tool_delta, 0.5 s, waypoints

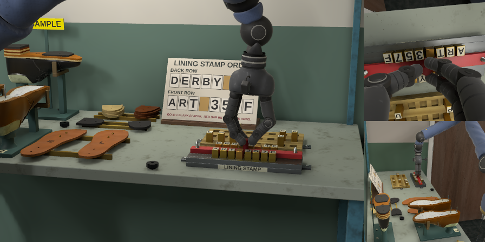R 160 421 1445, -6 100 1, -93 -6 37, 2, tips 0 -14 176, 15 9 177, -15 12 179. Base. Camera 1294, 0 25 97, 100 1 0

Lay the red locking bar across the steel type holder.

R500500503500500499498t500502499i500500500m500498499 B500500500
